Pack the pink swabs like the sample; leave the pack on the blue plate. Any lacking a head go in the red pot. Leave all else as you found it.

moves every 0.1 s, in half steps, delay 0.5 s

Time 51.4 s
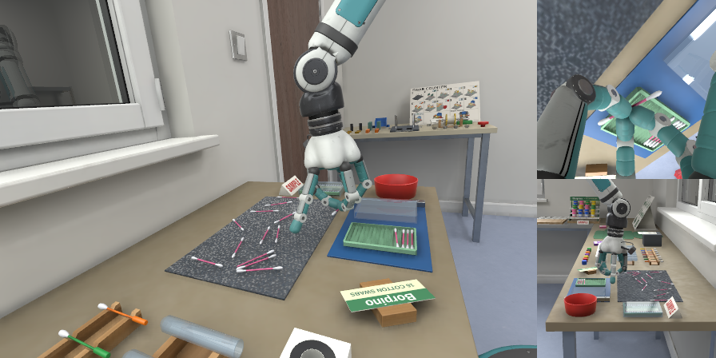C515 R533553371515599499580487442001t500493632i610464632m507507633r493507633l394465635e593416363

hold
hold
R500504500500494500500
R500510498498490500500
R500508498498492500500
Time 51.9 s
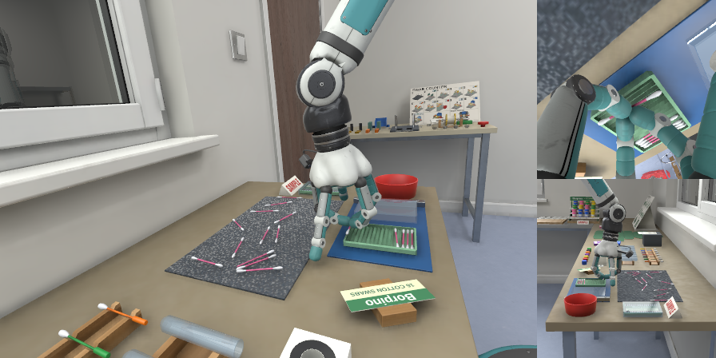C515 R535558365518598501588484454001t500493632i609464632m507507633r493507633l394465635e590418358

hold
hold
R504498500
Rl496499497
R502498500t500498500i501500499m499501499r501501499
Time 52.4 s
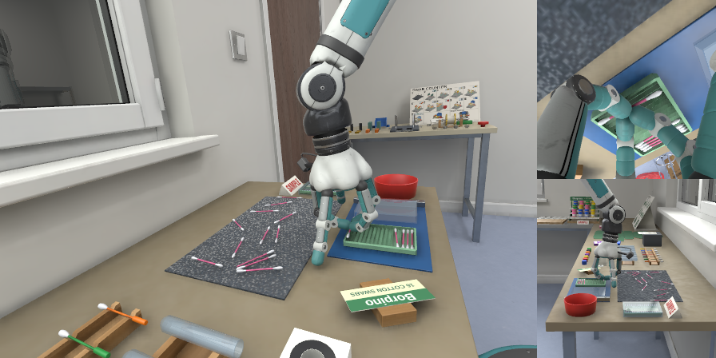C515 R535559365518598501590484459001t500493632i609464632m507507633r493507633l394465635e589419358

Rt500495500i502499498m501503499r499503499
Rt500493501i503499497m502504500r498505500l496499497
Rt500494500l496499496
Rt500496500
hold
R502494500
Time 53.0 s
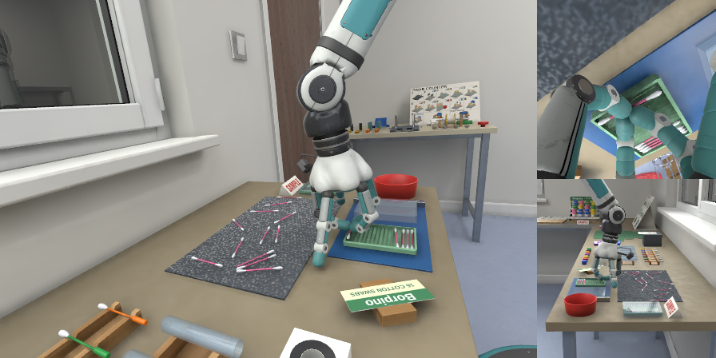C515 R535559365518598501590484459002t500493632i610464632m507508633r493507633l392465634e589419358

R502490500
R502484500
R500480502500502500500
R487482517502506502500
R469486536502514506500
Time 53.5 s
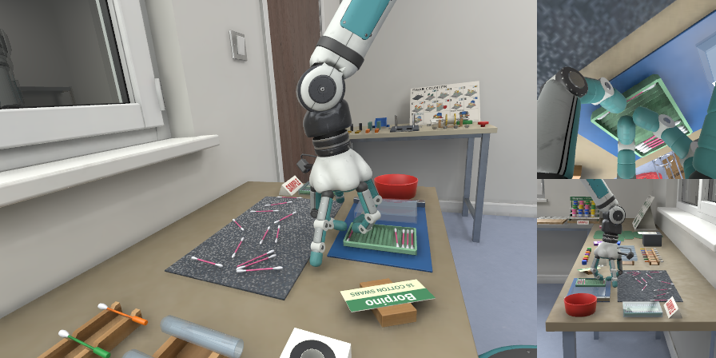C515 R535559365518598501590484459013t500485632i612464629m509511633r491512633l388464630e589419358

R445490562501524512500
R425492582501530516500
R417500590501534516500
R419508588503534516500
R438522569505526514500
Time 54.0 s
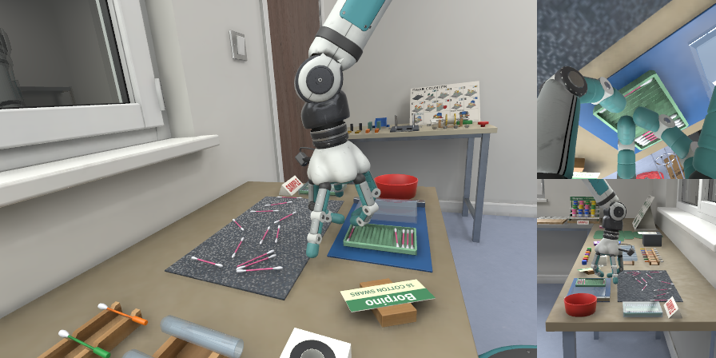C515 R532555367517599501589486456013t500485632i612463629m509511633r491512633l388464629e590418360

R460532545503516510500
R480524520502508506500
hold
hold
hold
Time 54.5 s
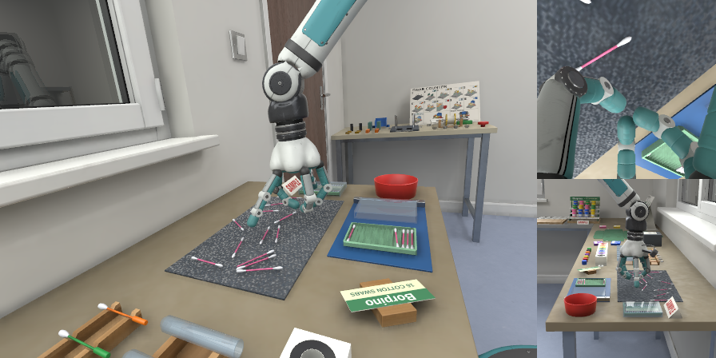C515 R511556389503600499573497432013t500485632i612463629m509511633r491512633l388464629e583427370

hold
hold
R502510500
R500518500500502500500
R500514500
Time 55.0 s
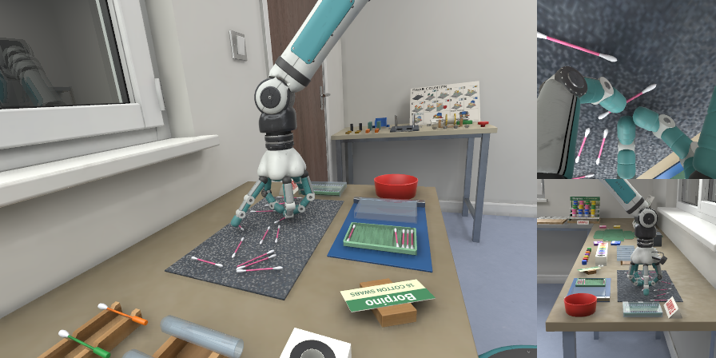C515 R507560393500600500570500428013t500485632i612463629m509511633r491512633l388464629e581430372

hold
hold
Rt500501500m499499500r501498500
Rt500505500m497496500r503496500
hold
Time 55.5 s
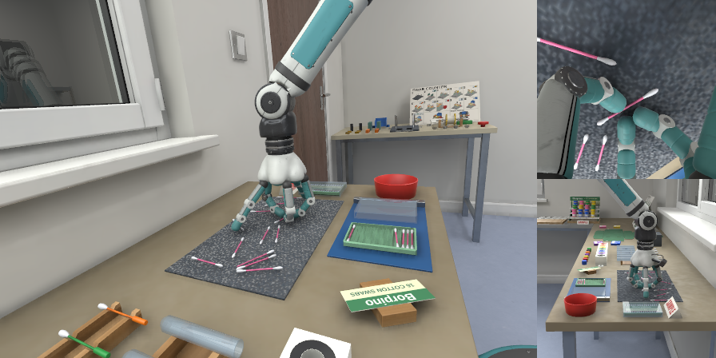C515 R506563393500600500569500428013t500485632i612463629m509511633r492512633l388464629e579432372

Rt500505500m497496500r503496500
Rt500505500m496496500r503496500
Rt500505500m496496501r504496501
Rt500505500m495496502r505495502
R502494500t500500499i499500501m498500498r502500498l501500501
R504486498i498501502l502500502
R519466485500494498500
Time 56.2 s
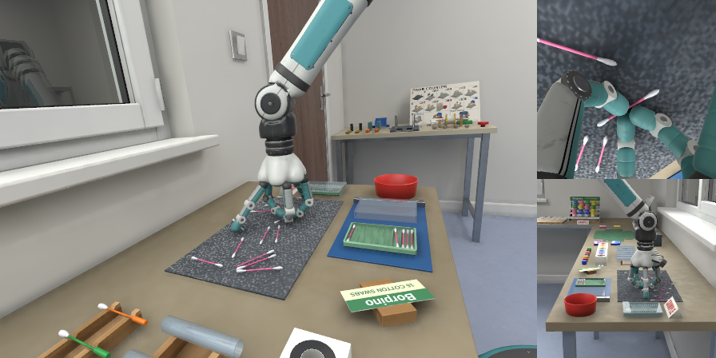C515 R507563393500600500569500428004t500491632i612463629m507507633r494508633l388464629e579432372

R539450465498488494500t500502499i498501502m496499498r503498498l502501502
R565458437497480490500r503498499
R585478417497472486500
R594494409497470482500i499500501l501500501
R591504413497470482500
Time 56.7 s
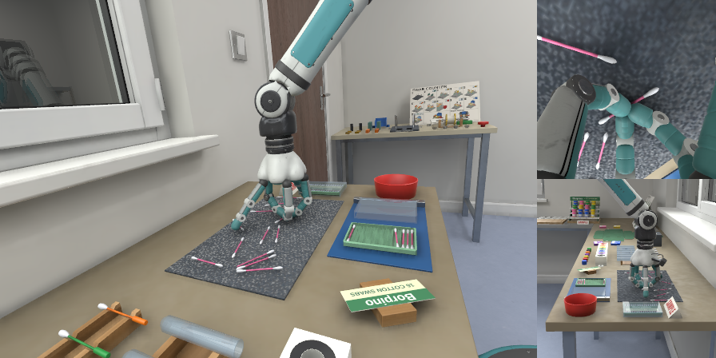C515 R507561393500600500569500428001t500492632i611464630m507506633r494506633l388464630e582429371

R574516434499476486500
R550522456499484492500l499500499
R526514478
hold
R502498500l501500500
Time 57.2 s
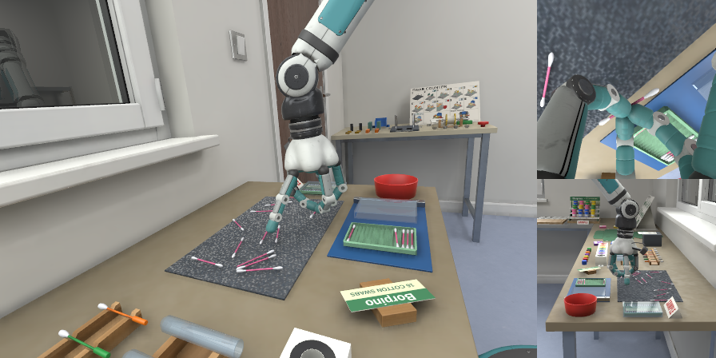C515 R528554373512599500583490446000t500493633i610464632m506505634r494506634l390464632e590418361

hold
R502500500l501500501
R502506498500504498500
R500510498500506498500
R500506498
